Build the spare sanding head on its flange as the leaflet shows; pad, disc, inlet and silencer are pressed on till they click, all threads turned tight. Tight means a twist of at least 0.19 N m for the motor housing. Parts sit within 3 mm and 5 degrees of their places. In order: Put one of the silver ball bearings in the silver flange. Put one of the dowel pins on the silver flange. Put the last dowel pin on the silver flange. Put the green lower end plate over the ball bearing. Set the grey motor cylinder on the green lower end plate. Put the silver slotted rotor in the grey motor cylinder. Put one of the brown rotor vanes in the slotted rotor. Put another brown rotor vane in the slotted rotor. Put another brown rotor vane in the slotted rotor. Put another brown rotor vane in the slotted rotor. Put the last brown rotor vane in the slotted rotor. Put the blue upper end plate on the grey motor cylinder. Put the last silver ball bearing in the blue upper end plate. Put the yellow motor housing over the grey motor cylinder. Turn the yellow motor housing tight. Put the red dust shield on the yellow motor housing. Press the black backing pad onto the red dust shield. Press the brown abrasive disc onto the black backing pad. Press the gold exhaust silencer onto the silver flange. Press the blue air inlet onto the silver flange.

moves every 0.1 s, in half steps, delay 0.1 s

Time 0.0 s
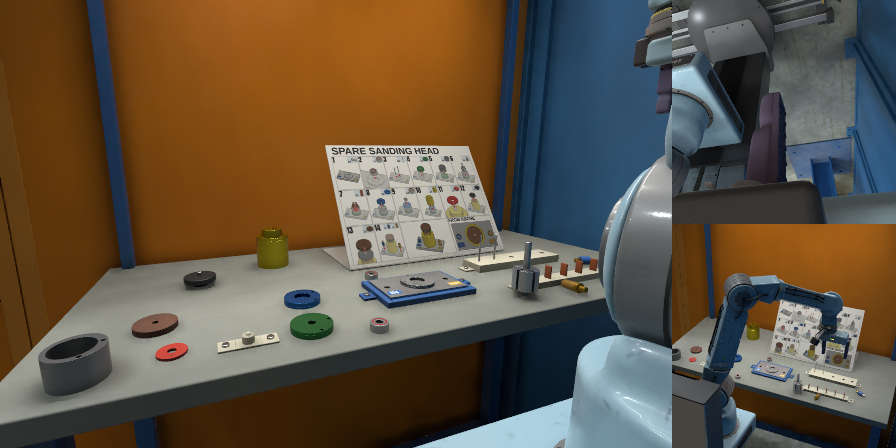C510 R616484374500600500594500533072e573414307

hold
R486508497500504500500
R465522494500510500500
R439536490500516500500
R422546486500522500500
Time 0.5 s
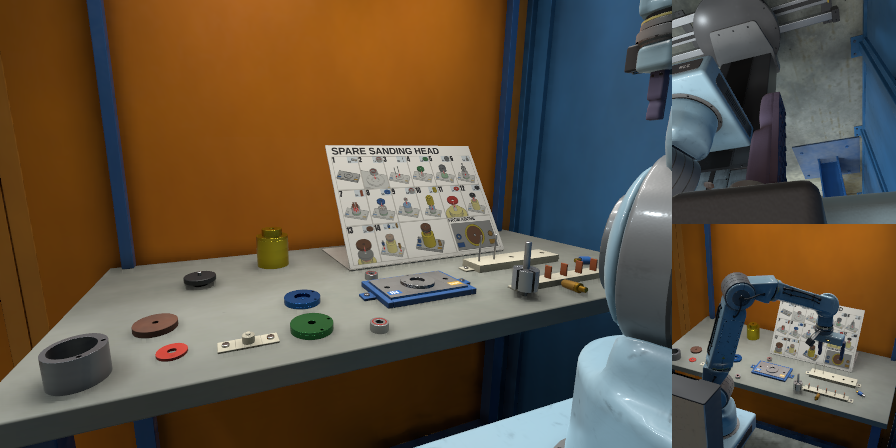C510 R611487373500600500596500528072e572414306

R414550484500524500500
R412552485500524500500
R412554485500524500500
R412552485500524500466
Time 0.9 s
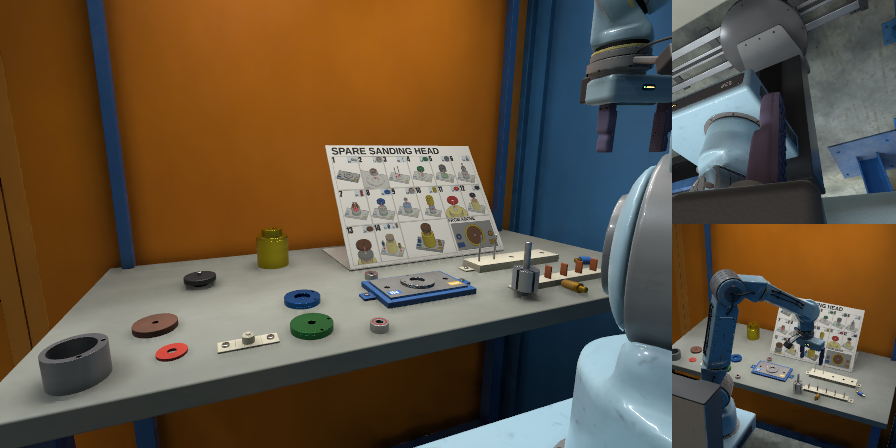C510 R592499370500600500600500510072e563412303

R412552485500524500500
R411554488500526500500
R414554489501526502500
R413554487501524502500
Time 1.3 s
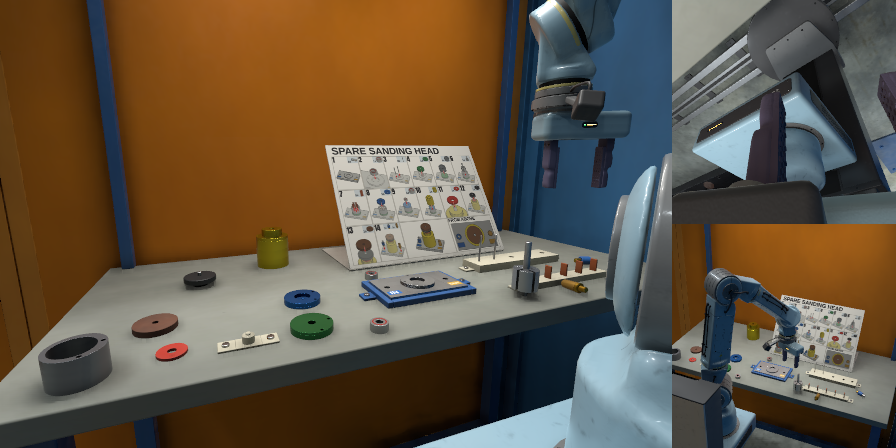C510 R572511367500600500600500490046e559412302

R413552487500524500500
R412552490500526500500
R412552490500526500500
R410552487501526502500
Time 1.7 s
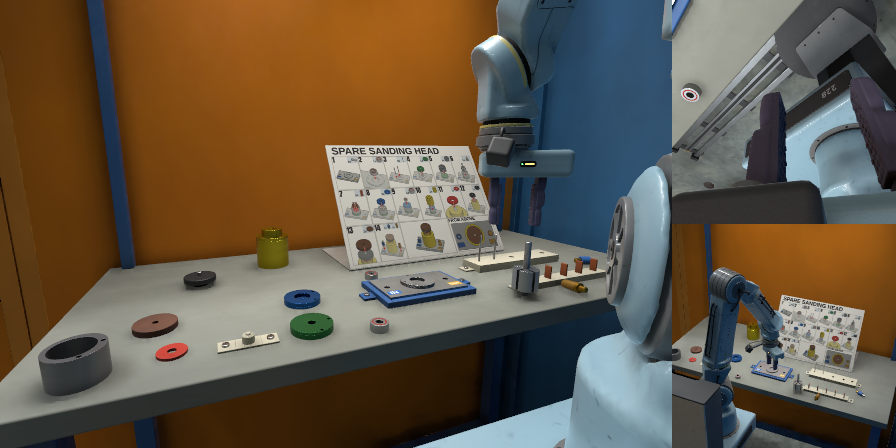C510 R553523364500600500596500472038e559412307

R411550488501524502500
R414546489500524500500e494516564
R414544489500524500500
R416544488501524502500
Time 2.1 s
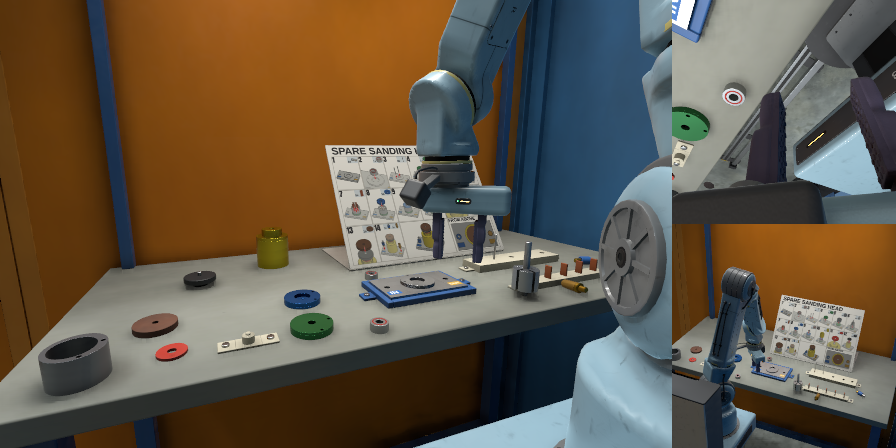C510 R534533361500600500589500455038e559415319

R416544488501522502500
R417544489498520501500
R420544490498518501500
R441536493500518500500
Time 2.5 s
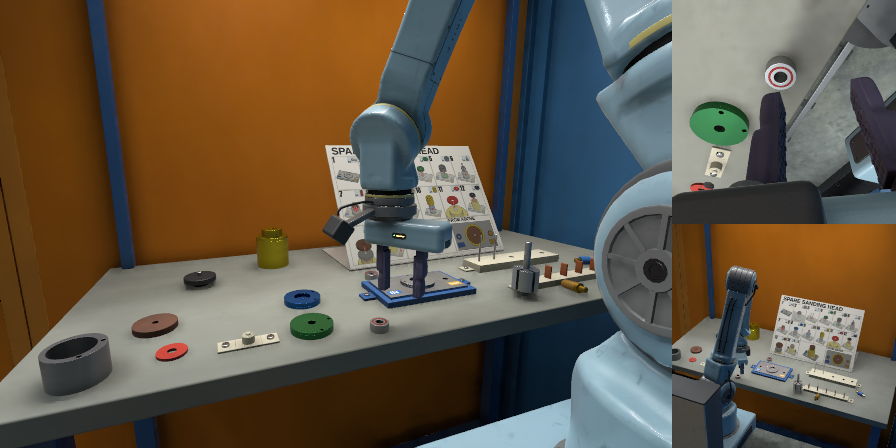C510 R515544359500600500581500441038e548420332

R462526493500516500500
R482514498
hold
hold
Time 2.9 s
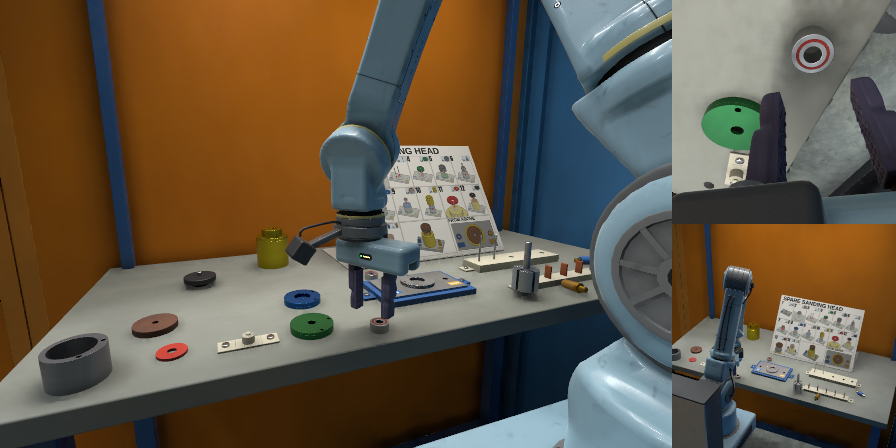C510 R508548358500600500575500434038e538424338

hold
R510512505
R520524509
R517528508
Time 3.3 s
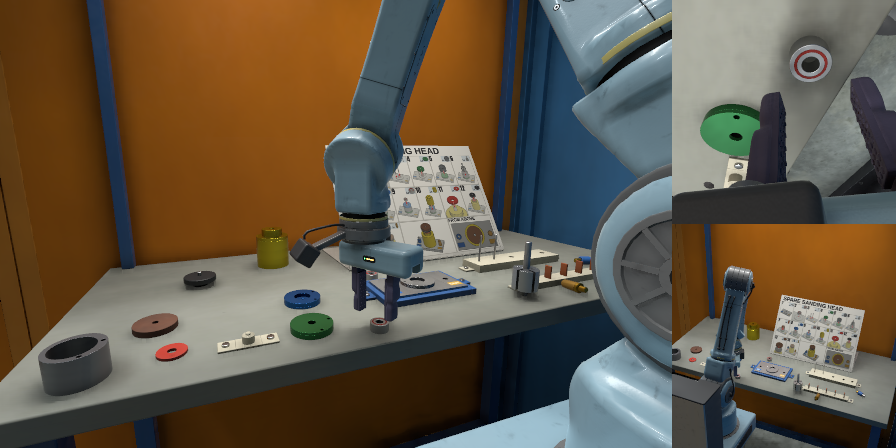C510 R509550358500600500575500434038e538425338

R510524505
R506514501
R504504500
hold
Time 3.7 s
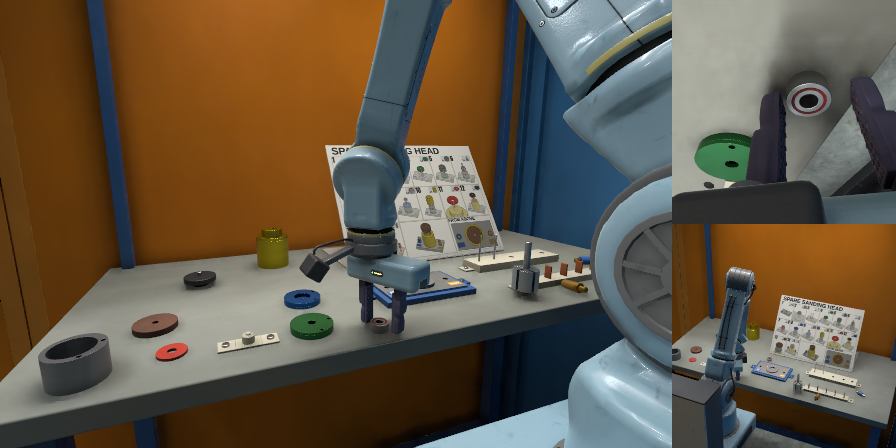C510 R511554359500600500576500434038e536427342

hold
R500500500500500500462
hold
hold
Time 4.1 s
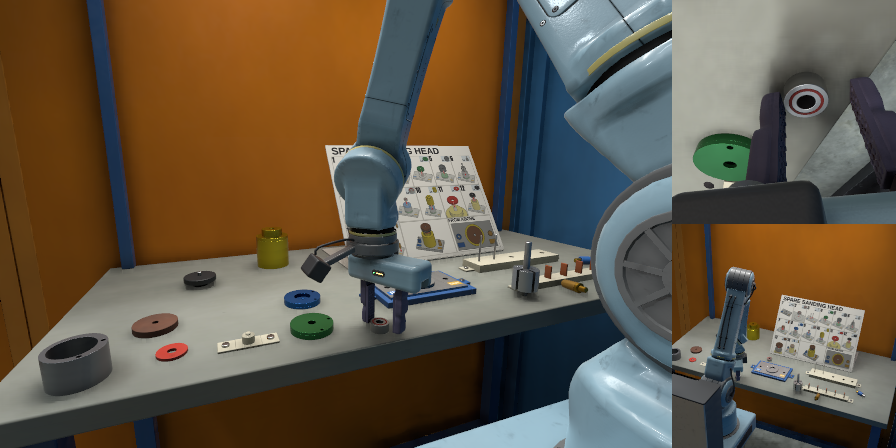C510 R512554359500600500576500434034e536427342

hold
hold
hold
hold
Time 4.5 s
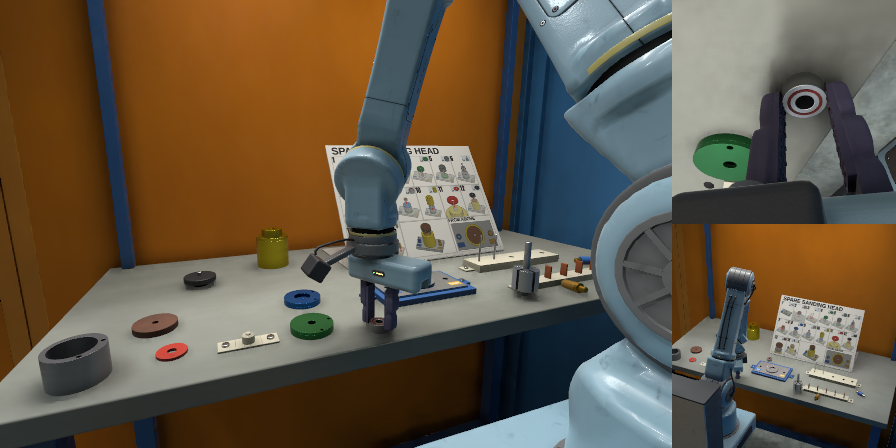C510 R512554359500600500576500434024e536427342

hold
R503478505
R511458514
R532460534500504500500
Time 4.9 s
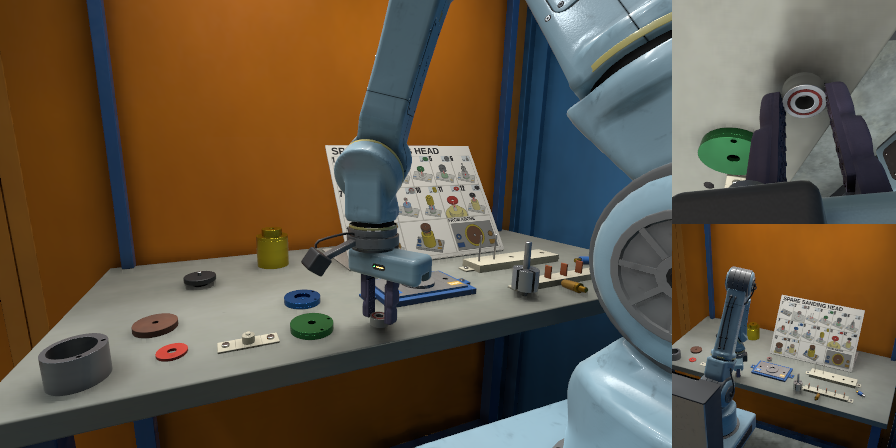C510 R512551360500600500576500434024e538426341

R548472559500506500500e561494506
R551480574500506500500e559504517
R548478581500506500500
R543476584500506500500
